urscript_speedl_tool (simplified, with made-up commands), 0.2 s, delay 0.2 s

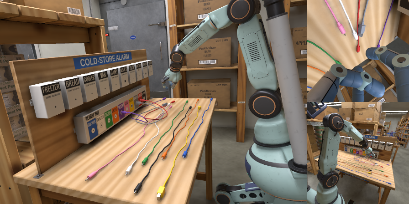R 83 242 1185, -16 82 55, -23 -58 78, 33, tips 0 28 103, 19 12 147, -19 11 146. Base. Camera 371, -2 26 97, 100 8 0

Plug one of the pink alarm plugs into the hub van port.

speedl(in_tool([0.000, -0.031, 0.085, -0.01, -0.40, 0.56]), a=5)
rq_move(196)
set_thumb([0.000, 0.000, 0.000])
set_index([0.000, 0.000, 0.000])
set_middle([0.000, 0.000, 0.000])
set_base([0.000, 0.000, 0.00])
